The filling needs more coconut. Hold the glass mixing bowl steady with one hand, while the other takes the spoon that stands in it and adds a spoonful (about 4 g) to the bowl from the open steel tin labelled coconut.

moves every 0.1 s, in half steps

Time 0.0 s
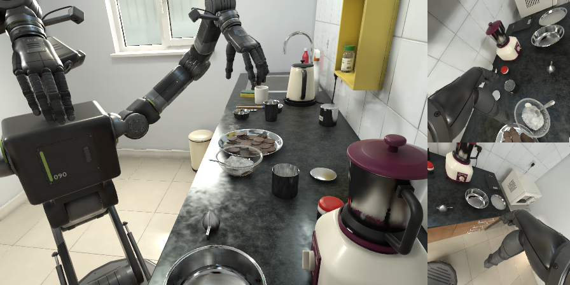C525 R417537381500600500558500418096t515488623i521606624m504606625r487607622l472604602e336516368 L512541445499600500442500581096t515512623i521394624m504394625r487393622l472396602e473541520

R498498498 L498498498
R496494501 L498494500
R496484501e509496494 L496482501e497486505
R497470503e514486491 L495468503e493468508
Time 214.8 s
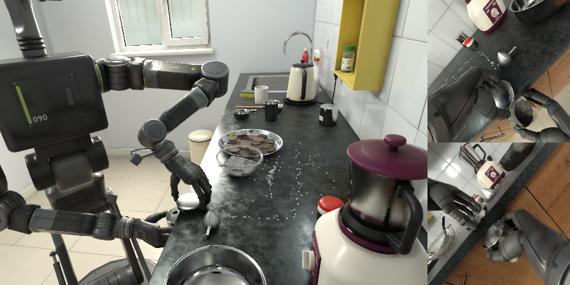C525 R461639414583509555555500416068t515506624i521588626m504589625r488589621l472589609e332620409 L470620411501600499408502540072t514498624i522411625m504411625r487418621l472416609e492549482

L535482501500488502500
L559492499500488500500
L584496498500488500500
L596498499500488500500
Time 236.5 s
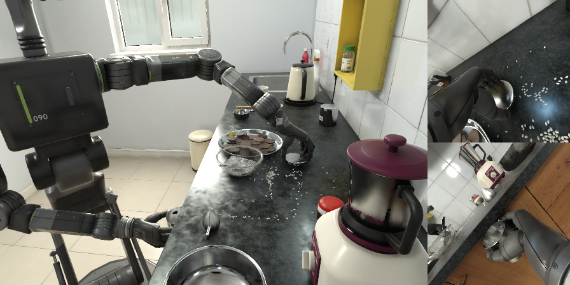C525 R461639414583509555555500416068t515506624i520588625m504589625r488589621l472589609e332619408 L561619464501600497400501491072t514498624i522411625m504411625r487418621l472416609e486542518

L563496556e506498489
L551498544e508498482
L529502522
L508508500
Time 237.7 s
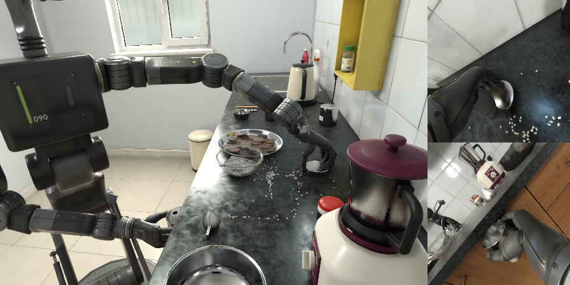C525 R461639413583509555555500416068t515506624i520588625m504589625r488589621l472589609e332620408 L575621449501600498400501491072t514498624i522411625m504411625r487418621l472416609e492544496

L502488473
L505484485
L515486482502500500500
L523492473506500501500
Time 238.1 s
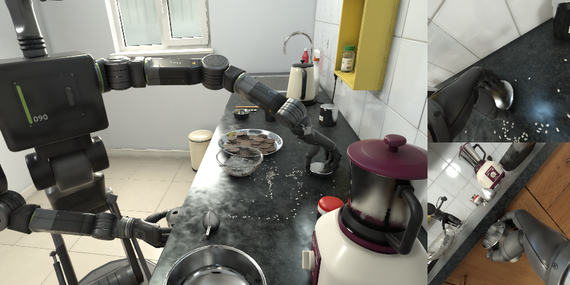C525 R461639414583509555555500416068t515506624i520588625m504589625r488589621l472589609e332620408 L576619445501600498400501491072t514498624i522411625m504411625r487418621l472416609e492545490

L525496464507500503500
L523498466507500503500
L512498479504500501500
L501496494
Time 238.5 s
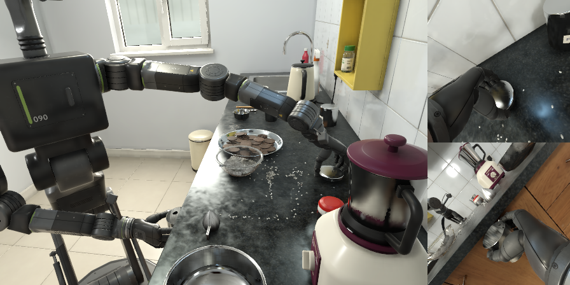C525 R461639413583509555555500416068t515506624i520588625m504589625r488589621l472589609e332620409 L581619438499600502400499491072t514498624i522411625m504411625r487418621l472416609e491549474

hold
hold
hold
hold
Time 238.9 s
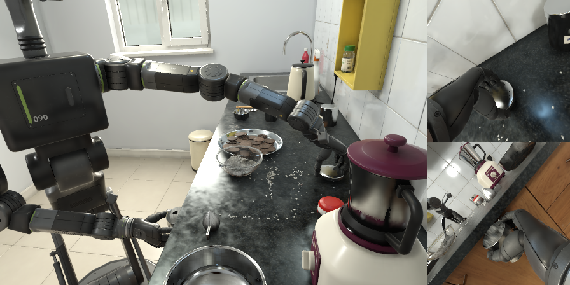C525 R461639414583509555555500416068t515506624i520588625m504589625r488589621l472589609e332620409 L582619438499600502400500491072t514498624i522411625m504411625r487418621l472416609e491549474

Rt500522498i501489500m500493499
L494496499
hold
hold
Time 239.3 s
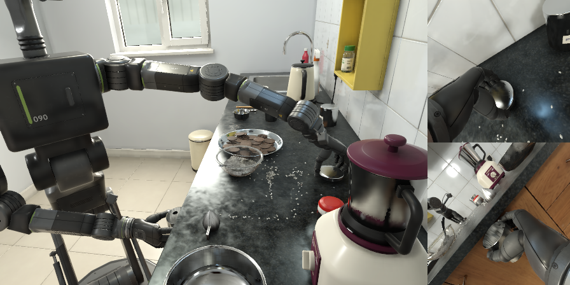C525 R461639413583509555555500416068t515506624i521588625m504589625r488589621l472589609e332620408 L581619438499600502400500491072t514498624i522411625m504411625r487418621l472416609e491549474

hold
hold
L495502503
L492506508
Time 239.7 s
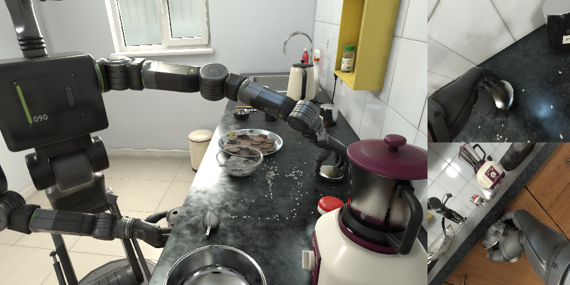C525 R461639413583509555555500416068t515506624i521588625m504589625r488589621l472589609e332620408 L581619438499600502400500491072t514498624i522411625m504411625r487418621l472416609e491549474

L485506514
L478500519
L461496529
L449496540
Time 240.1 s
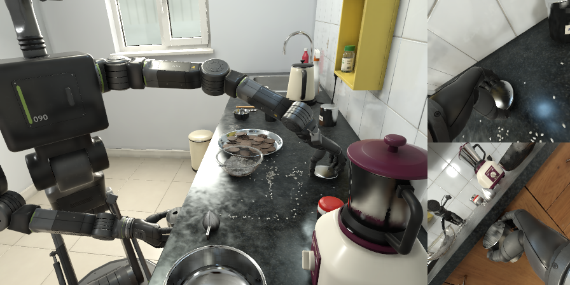C525 R461639413583509555555500416068t515506624i521588625m504589625r488589621l472589609e332620408 L577620442500600502400500491072t514498624i522411625m504411625r487418621l472416609e492546484

L442496545498500502500
L446496543e494478577
L456496532e494482555
L470496521
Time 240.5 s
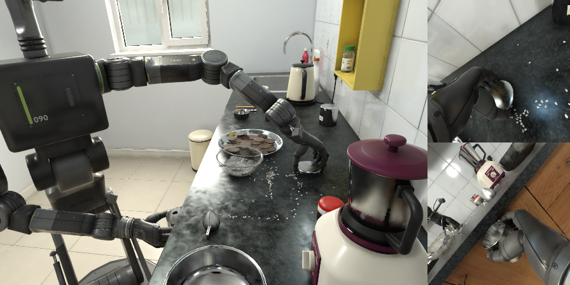C525 R461639414583509555555500416068t515506624i521588625m504589625r488589621l472589609e332620409 L568620450499600502400499491072t514498624i522411625m504411625r487418621l472416609e491541500

L488490511
L504488507
L522488507
L537492510498500500500
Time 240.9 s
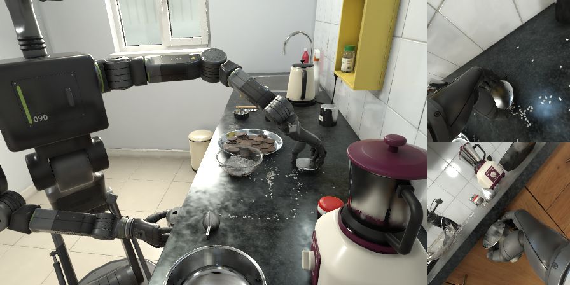C525 R461639414583509555555500416068t515506624i521588625m504589625r488589621l472589609e332620408 L567619452499600502400499491072t514498624i522411625m504411625r487418621l472416609e491541502

L550496514
L559496516498500500500
L556496514
L543498511498500498500
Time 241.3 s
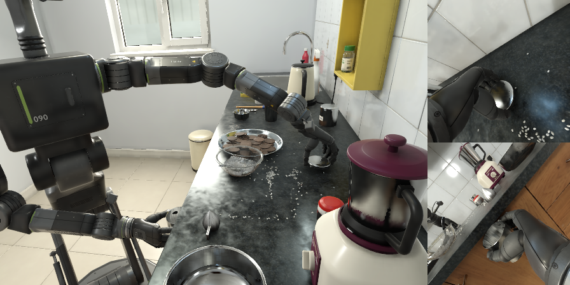C525 R461639414583509555555500416068t515506624i521588625m504589625r488589621l472589609e332620409 L579619456498600500400498491072t514498624i522411625m504411625r487418621l472416609e492544494

L522504505
L500508502
L481504496
L466500493
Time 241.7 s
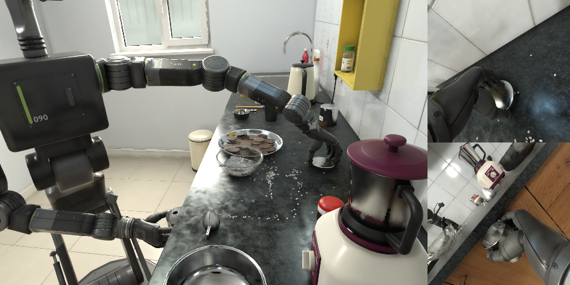C525 R461639414583509555555500416068t515506624i521588625m504589625r488589621l472589609e332620409 L581620456498600499400498491072t514498624i522411625m504411625r487418621l472416609e492545492

L446496489
L433496484
L425496484
L425498484
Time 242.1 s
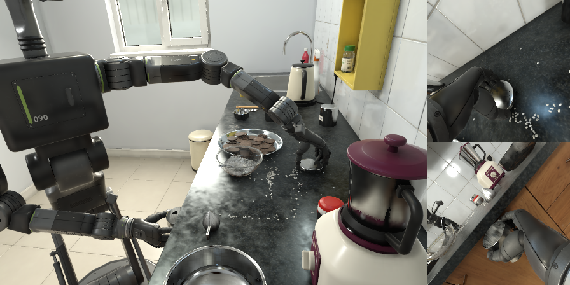C525 R461639414583509555555500416068t515506624i521588625m504589625r488589621l472589609e332620408 L569620453499600499400499491072t514498624i522411625m504411625r487418621l472416609e491542502

L425498484
L427498483
L442496486
L459496491
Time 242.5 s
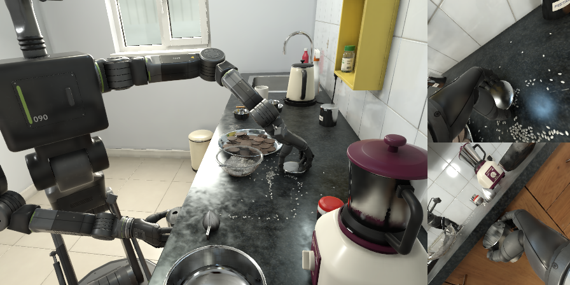C525 R461639414583509555555500416068t515506624i521588625m504589625r488589621l472589609e332620408 L556620450499600499400499491072t514498624i522411625m504411625r487418621l472416609e489541509

L483492496
L503486503
L526488515
L542494525498500500500
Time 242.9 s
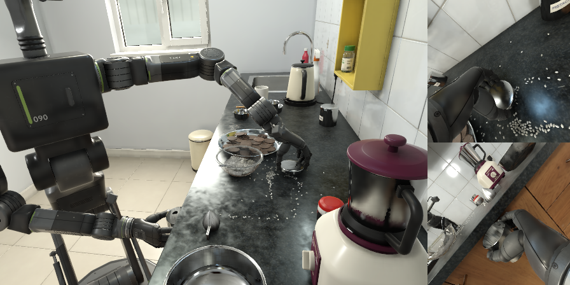C525 R461639414583509555555500416068t515506624i521588625m504589625r488589621l472589609e332620409 L555618451498600499400498491072t514498624i522411625m504411625r487418621l472416609e489540510

L550498532498498498500
L548498530
L531496518
hold
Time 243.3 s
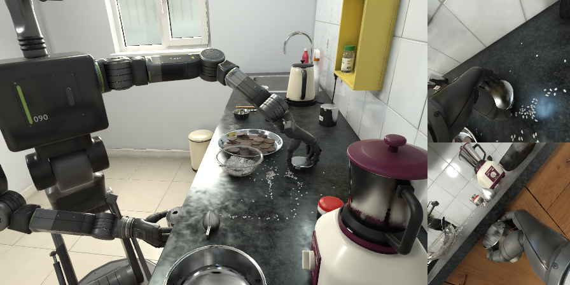C525 R461639414583509555555500416068t515506624i521588625m504589625r488589621l472589609e332620409 L564619457499600498400499490072t514498624i522411625m504411625r487418621l472416609e489541509

hold
hold
hold
hold
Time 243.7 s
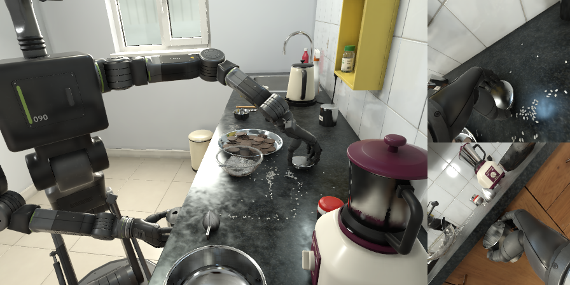C525 R461639414583509555555500416068t515506624i521588625m504589625r488589621l472589609e332620409 L564618456499600498400499490072t514498624i522411625m504411625r487418621l472416609e489541509

L496506499500496500500e504498491
L492512493498492500500e503496487
L484508485498488500500
L473500479500488500500
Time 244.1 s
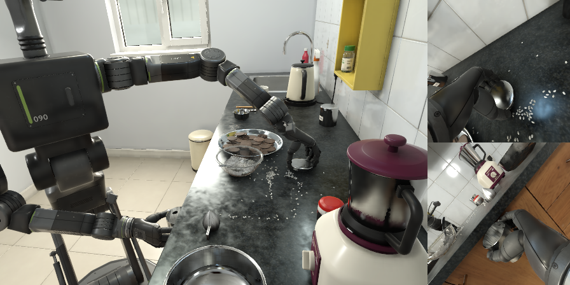C525 R461638414583509555555500416068t515506624i521588625m504589625r488589621l472589609e332620408 L563620455499600497401498485072t514498624i522411625m504411625r487418621l472416609e490541507

L458498468502488500500
L446496459502488500500
L441496454500488500500
L441498454500488500500
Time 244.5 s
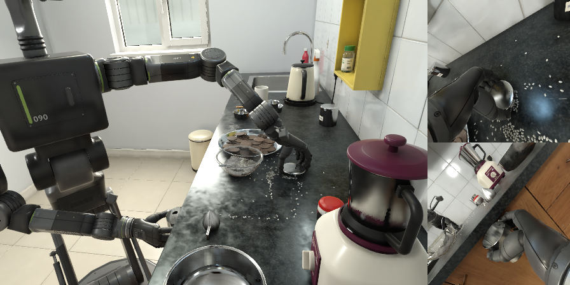C525 R461639414583509555555500416068t515506624i521588625m504589625r488589621l472589609e332620408 L553620447499600498403499476072t514498624i522411625m504411625r487418621l472416609e490540505

L441498454500488500500
L443498453500490502500
L453498463500488502500
L466498475500488500500
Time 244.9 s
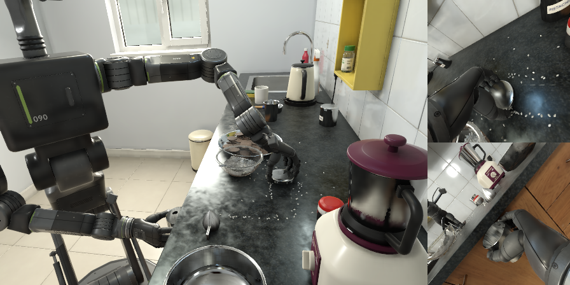C525 R461639414583509555555500416068t515506624i521588625m504589625r488589621l472589609e332620408 L542620438499600498405499468072t514498624i522411625m504411625r487418621l472416609e491540499

Ri499489500m501493499r499496500 L482492494502488500500
L495486507502488502500
L504488530500488500500
L509494549502486500500
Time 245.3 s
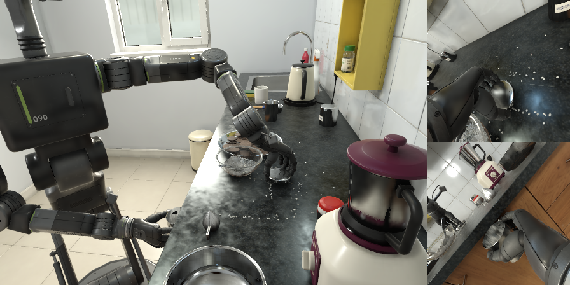C525 R461639413583509555555500416068t515506624i520588625m504589625r487589621l472589609e332620409 L541619439499600498408499460072t514498624i522411625m504411625r487418621l472416609e491540499

L511496569502482498500
L513496577502480498500
L512498573502478498500
L509498558502480498500
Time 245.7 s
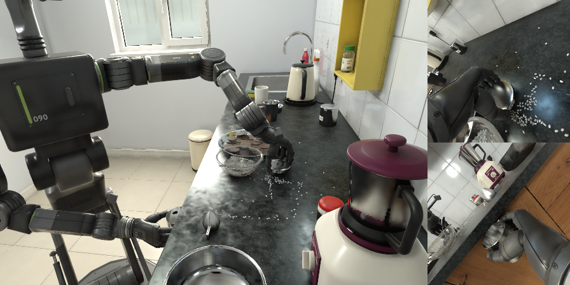C525 R461639414583509555555500416068t515506624i520588625m504589625r487589621l472589609e332620408 L543619455501600499415501447072t514498624i522411625m504411625r487418621l472416609e490540508

L505496534502486500500
L501496512
hold
hold
